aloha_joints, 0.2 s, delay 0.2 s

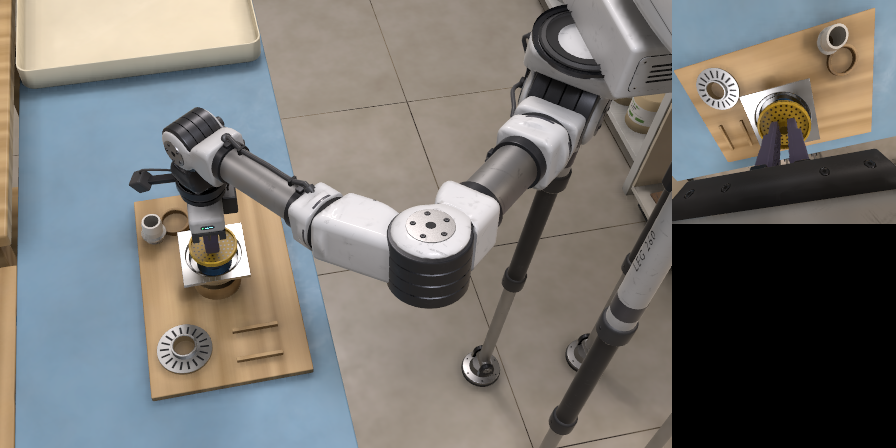R joints -50 99 98 105 -97 -80 -54, 733 -16 118, 0 0 -100, 0 -100 0, 11. Torso joints 672. Base. Camera 705 743 1156, -12 -59 -80, -98 18 2
[-0.872, 1.722, 1.717, 1.834, -1.685, -1.392, -0.940, 0.10, 0.672, 0.000, 0.000, 0.000]

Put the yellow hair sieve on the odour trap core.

[-0.871, 1.711, 1.728, 1.829, -1.670, -1.385, -0.938, 0.00, 0.672, 0.000, 0.000, 0.000]
